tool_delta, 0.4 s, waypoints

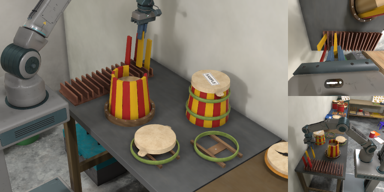R -8 841 1801, -12 99 -3, -70 -10 -70, 10. Camera 1071, 0 54 84, 100 -1 0

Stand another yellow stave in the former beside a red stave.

R548527494496507433490
